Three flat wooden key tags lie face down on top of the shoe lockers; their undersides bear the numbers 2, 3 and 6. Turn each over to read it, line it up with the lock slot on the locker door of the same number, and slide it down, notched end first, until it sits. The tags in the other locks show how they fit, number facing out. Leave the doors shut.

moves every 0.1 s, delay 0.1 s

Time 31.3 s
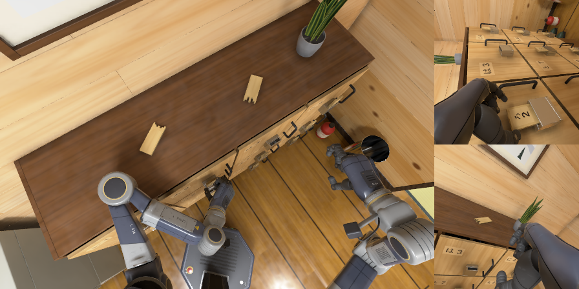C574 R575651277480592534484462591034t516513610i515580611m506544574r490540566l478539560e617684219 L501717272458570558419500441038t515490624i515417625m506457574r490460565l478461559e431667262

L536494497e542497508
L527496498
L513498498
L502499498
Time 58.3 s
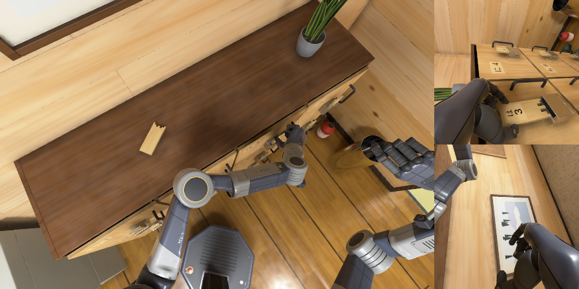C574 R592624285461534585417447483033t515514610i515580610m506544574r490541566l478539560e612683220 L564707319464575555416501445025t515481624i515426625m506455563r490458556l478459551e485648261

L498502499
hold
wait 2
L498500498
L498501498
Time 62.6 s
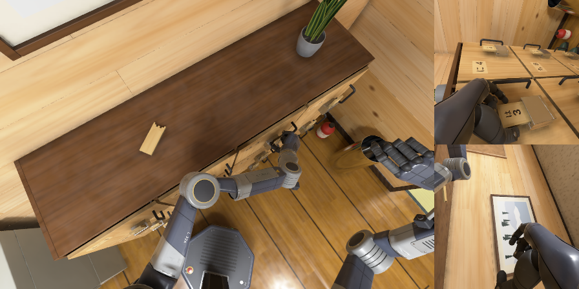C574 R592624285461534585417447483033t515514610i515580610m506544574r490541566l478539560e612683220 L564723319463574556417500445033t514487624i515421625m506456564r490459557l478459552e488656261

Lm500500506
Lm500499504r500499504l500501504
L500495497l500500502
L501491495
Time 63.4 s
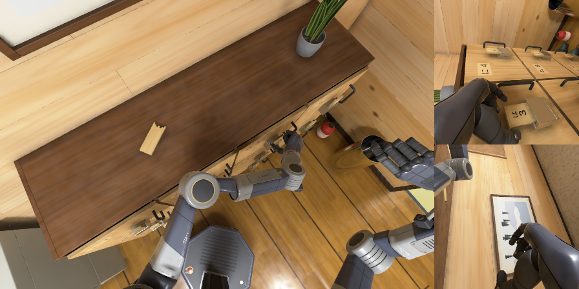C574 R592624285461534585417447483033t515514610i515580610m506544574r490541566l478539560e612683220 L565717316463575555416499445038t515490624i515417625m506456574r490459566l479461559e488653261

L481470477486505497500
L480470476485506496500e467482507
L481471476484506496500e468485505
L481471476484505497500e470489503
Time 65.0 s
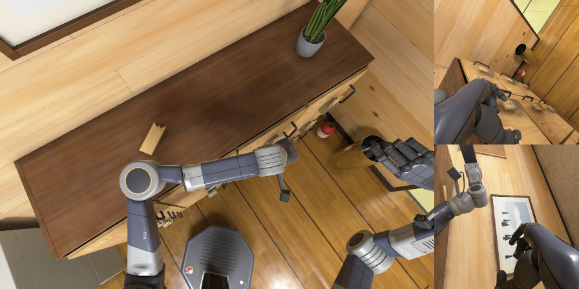C574 R592624285461534585417448483033t515514610i515580610m506544574r490541566l478539560e612683220 L550689291482597514407488466041t515491625i515414626m506456574r490460566l479461560e457640265

Lt500518498i500483498
Lt500513498
Lt500507498
hold
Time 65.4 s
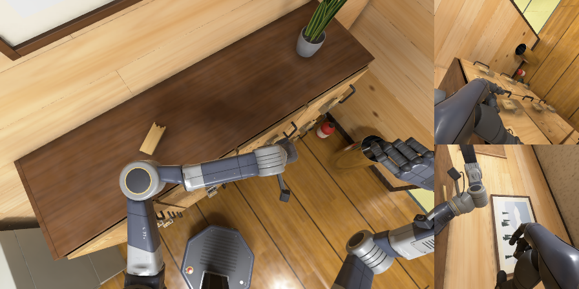C574 R592624285461534585417448483033t515514610i515580610m506544574r490541566l478539560e612683220 L550689291482597514407488466070t515511623i515396624m506456574r490460566l479461560e457640265

hold
hold
Rt500499500
Rt500497504i499504506
Rt501490511i499513512
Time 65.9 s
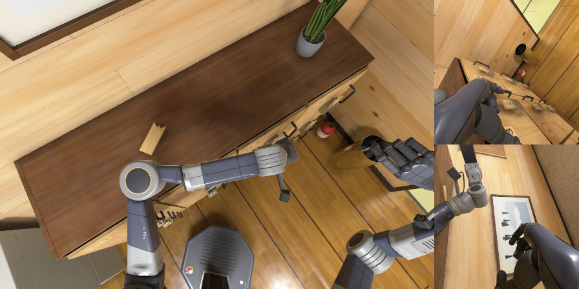C574 R592624285461534585417448483034t515513610i515581611m506544574r490541566l478539560e612683220 L550689291482597514407488466071t515512623i515395624m506456574r490460566l479461560e457640265

Rt501482513i500520512
Rt499479508i501516507
Rt501485503i501511501
Rt501493501
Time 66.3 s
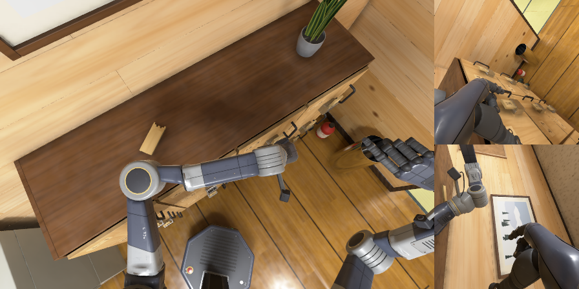C574 R592624285461534585417448483065t516493623i515602624m506544574r490541566l478539560e612683220 L550689291482597514407488466071t515512623i515395624m506456574r490460566l479461560e457640265

Rt499497500
hold
hold
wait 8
R490500494502499497500t500509501i500486502 L488495500499502499500t500489502i500511502
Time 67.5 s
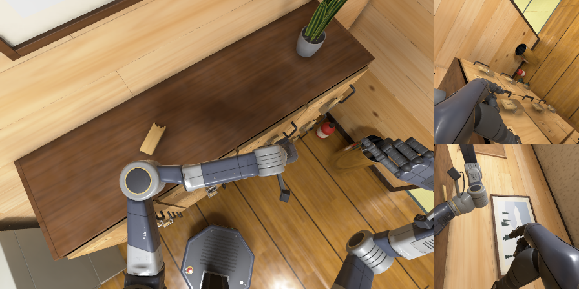C574 R592624285461534585417448483072t515488623i515606623m506544574r490541566l478539560e612683220 L550689291482597514407488466071t515512623i515395624m506456574r490460566l479461560e457640265

R480500489505498493500t500514501i500481502 L476490501498504499500t500485502i500516500
R468499484507497489500t500514501 L463484502498507498500i500515497
R460499480509496487500i500495500 L454481503497509497500i500511489e458504495
R458500478511495486500i500495500 L450481504497510497500i500505492e456505492
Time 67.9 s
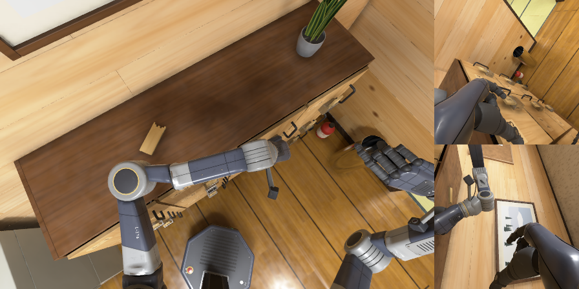C574 R585624281462532587413457478051t515500626i515588625m506544574r490541566l478539560e611684220 L542685291485598513405489472050t515499626i515411624m506456574r490460566l479461560e447641265

R459500478511495485500t500503498 L450482504498510498500t500500497i500503492e460508491
R460501479510495485500t500498500i500497500 L451485505499510498500t500496493i500503494e464510490
R461501479510495485500t500505500i500493500m500500499r500500499l501501499 L451487506499510498500t500491486e465513488
R462500479510495486500i500499500m499500500r500500501l501500500 L450489507501511498500t499496492e466515486
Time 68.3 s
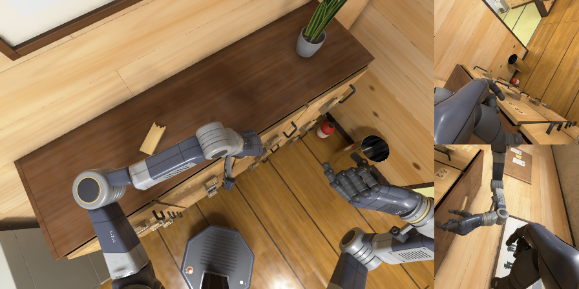C574 R567624272462526589408482466044t515505624i515584625m506544574r490541566l478539560e608685222 L520678293491599513401493487042t516495623i515418613m506456574r490460566l479461560e428643260

R462500479510495486500t500503500i500501500 L450492508502511498500t499496492e469514485
R469500482509496488500i500503500m500500501r500500501 L449494509503510498500t500499500i501502499e473514485
R478500487506497492500t500502500 L449496510505510498500t501495501i501505499m500500498r500500498l500500499e475514484
R488500493503498496500 L450498510506510498500t500499498i500499500m499500500r499500500l499500500e476515483
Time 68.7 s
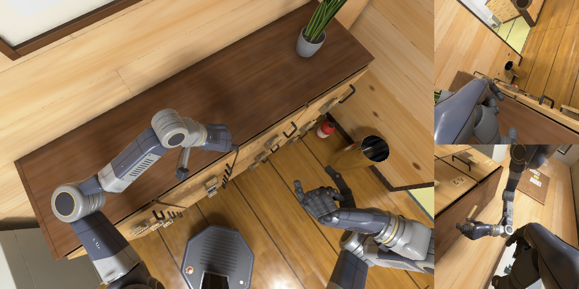C574 R552624264461520590409507459041t515507625i515583625m506544574r490541566l479539560e607682225 L498674297497598517400497503035t515488613i515420610m506456574r490460566l479461560e413650252

L451499510506510498500m500500501l500500501e480513484
L452500511506510498500m500500501r500500501l500500501e483514485
L451500511506510498500t500501498i500499500e486513487
L450499511507510498500e487509486
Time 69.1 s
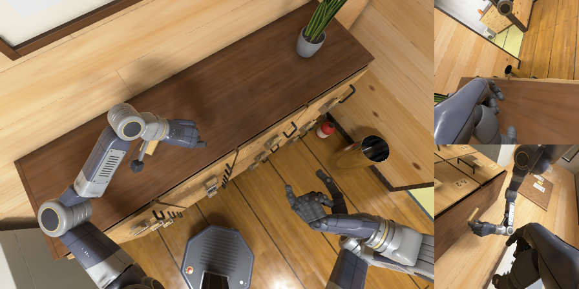C574 R548624262461519590410511458039t515510625i515583625m506544575r490541566l479539560e607681225 L476674302504596526402499518033t515487611i515419610m506457575r490460566l479461560e404656244

L450500510507510498500t500500499e491508490
L452502510506509498500e494506493
L457506509506508498500e495505494
L472512506504506499500
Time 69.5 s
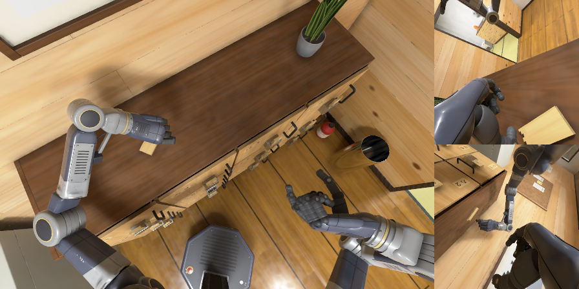C574 R548624262460519590410511458039t515510625i515583625m506544575r490541566l479539560e607681225 L454674307513593535405501532034t515487610i515419610m506456574r490460566l478461560e399660239

L488514502
L498509499
hold
L502500498
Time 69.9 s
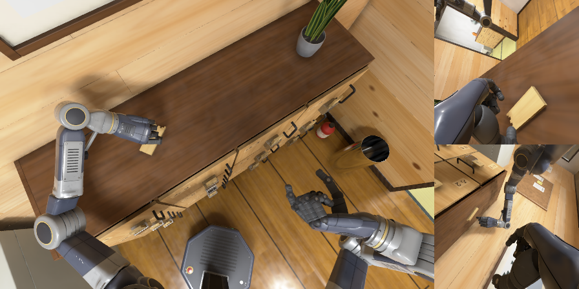C574 R548624262461519590410511458039t515510625i515583625m506544575r490541566l479539560e606681225 L446679309516592537407501537034t515487609i515419610m506456574r490460566l478461560e398664237

hold
hold
L500499499
hold
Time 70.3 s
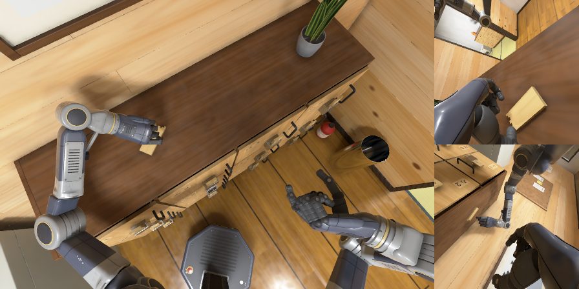C574 R548624262461519590410511458039t515510625i515583625m506544575r490541566l479539560e607681225 L446679309515592537407500537034t515487609i515419610m506456574r490460566l478461560e398664237

R501500499
hold
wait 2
L501504498
L501510497
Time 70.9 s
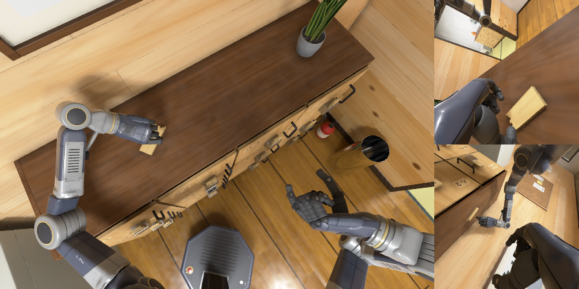C574 R548624262461519590410511458039t515510625i515583625m506544575r490541566l479539560e606681225 L446679309515592537407500537034t515487609i515419610m506456574r490460566l478461560e398664237

L501517497501500500500
L501520497
L501516498
L500511498e500505499
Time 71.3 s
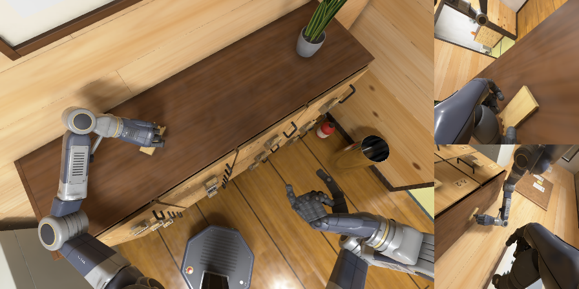C574 R548624262461519590410511458039t515510625i515583625m506544575r490541566l479539560e606681225 L446686308515591538407500537034t515487609i515419610m506456574r490460566l478461560e397669235

L501507498e499500499
L501504498e500499501
Le501501501
Lt501500500
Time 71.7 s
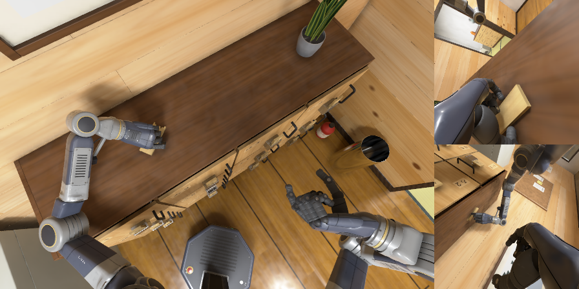C574 R548624262461519590410511458039t515510625i515583625m506544575r490541566l479539560e606681225 L446689308515591538407500537034t515487609i515420610m506456574r490460566l478461560e397670234

hold
hold
Lt502495497i501505497
hold
Lt501495498i501505498
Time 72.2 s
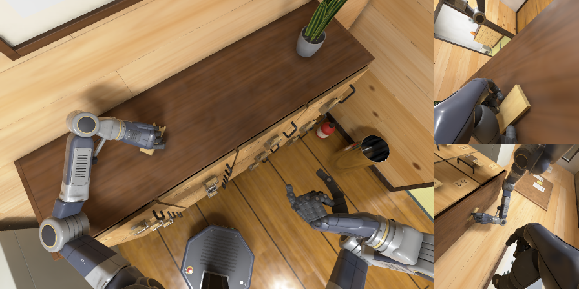C574 R548624262461519590410511458039t515510625i515583625m506544575r490541566l479539560e606681225 L446690308515591538407500537030t516484608i516422608m506456574r490460566l478461560e397670234

Lt501494499i501505500
Lt500499500i500501500
Lt500497499i500503499m500500498r500500498l500500498
Lt500496499i501504498m500500497r500500497l501500497
Lm500500497
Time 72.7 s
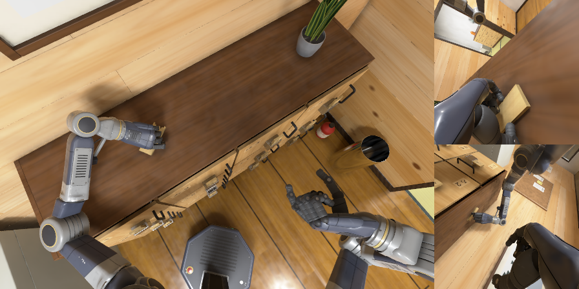C574 R548624262461519590410511458039t515510625i515583625m506544575r490541566l479539560e606681225 L446690308515591538407500537026t516482607i516425608m506456574r490460566l478461560e397670234

Lt500495499i501505499m500500497r500500497l501499497
Lm500500497r500500497
Lm500500497l501500498
Lm500500497r500500497l500500498
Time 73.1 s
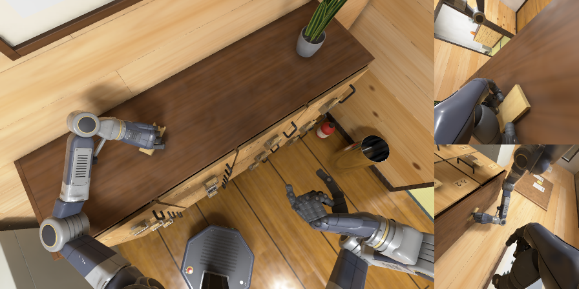C574 R548624262461519590410511458039t515510625i515583625m506544575r490541566l479539560e606681225 L446690308515591538407500537025t516481606i517425607m506456570r490460562l479460556e397670234

hold
Lm500500497r500499497l500500498
L501500499
L502500499t501496499m500500497l500499498
L503500498m500499498r499499498
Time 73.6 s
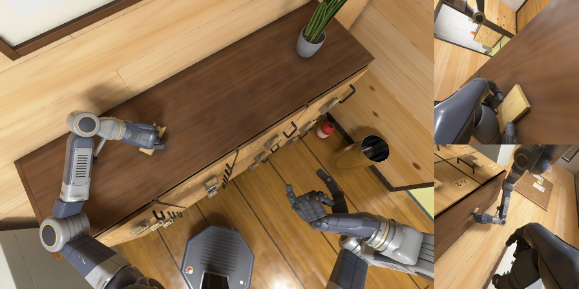C574 R548624262461519590410511458039t515510625i515583625m506544575r490541566l479539560e606681225 L446690308515591538407500537025t516481606i517425607m506456565r491459558l479460553e397670234

hold
hold
R492504500 L501497499m500499499r500498499l500499499
R481509503501501499500e494508502 L501492499
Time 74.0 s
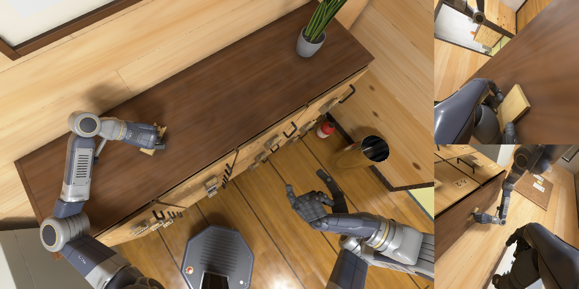C574 R548624262461519590410511458039t515510625i515583625m506544575r490541566l479539560e606681225 L447690308515591538407500537025t517481606i517425607m506455563r490458556l478459551e397670234

R470515506503502499500e489511503 L502480498
R462518508504502499500e485515505 L504470497498499500500
R458520509504502498500 L515465495493496499500
R459520509503503498500 L528464493489492498500
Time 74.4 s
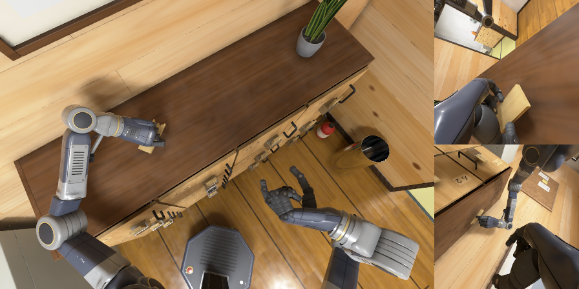C574 R534631266463516592409514461039t515510625i515583625m506544575r490541566l479539560e602686227 L448680308515592535407501536026t517481606i517425607m506455563r490457556l478458551e397666236

R462519512503503499500 L537471491487490498500e511480514
R466517515503502499500 L540479490485490498500e513484515
R476512516 L540482490485490497500e515488516
R487507515 L539483490485489497500e515489515
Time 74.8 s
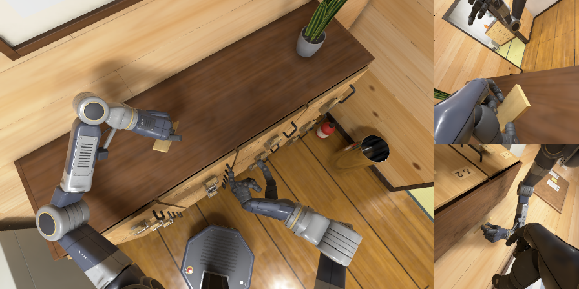C574 R517639272467513593408518465039t515510625i515583625m506544575r490541566l479539560e593691230 L464669304515597517403511521026t517481606i517425607m506455563r490457556l478458551e402657243

R496502508 L539483489485489498500e514490512
R500500501501500500500 L540483489485489497500e516490514
L540483489485489497500e516489513
L539484489485489497500e516490512
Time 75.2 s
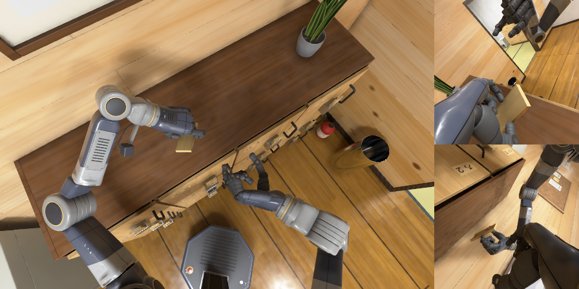C574 R515640276467513594408518465039t515510625i515583625m506544575r490541566l479539560e591692231 L482662300518598497402518501026t517481606i517425607m506455563r490457556l478458551e408653248

L539484490485489497500e517491511
R501499499 L539484490485489497500e517492511
L538484490485489497500e518491511
L537485490485490497500e517491509
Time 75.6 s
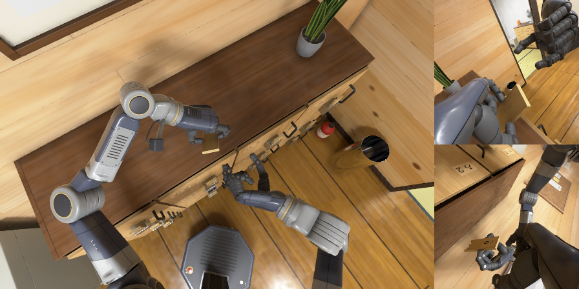C574 R515640276467512594408518465039t515510625i515583625m506544575r490541566l479539560e591692231 L499655296524595478404520480026t517481606i517425607m506455563r490457556l478458551e415648253

L530488491488491498500e515494508
L521490493492494499500e510496505
L511495495496497499500
hold
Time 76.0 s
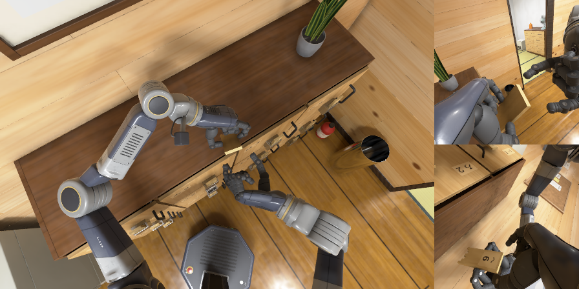C574 R515640276467512594408518465039t515510625i515583625m506544575r490541566l479539560e591692231 L511650293529589466407518467026t517481606i517425607m506455563r490457556l478458551e421645256

hold
L499500499
hold
hold
